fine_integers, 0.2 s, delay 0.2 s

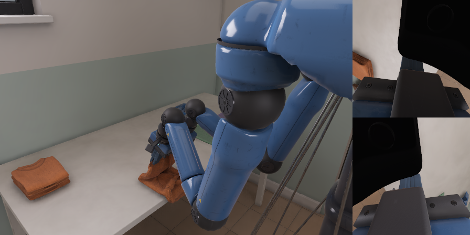R 513 -67 933, 41 0 -91, 91 0 41, 3. L 513 53 932, 41 0 -91, -91 0 -41, 4. Base. Camera -113 633 1484, 61 -68 -40, -74 -67 2
51299,-6690,93298,19866,19930,4216,313,51259,5282,93237,-19906,19919,-4223,353,0,0,0

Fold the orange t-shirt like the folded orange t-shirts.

49589,-6734,92341,19384,19431,4979,457,49561,5244,92293,-19431,19436,-4945,472,-14,5,0
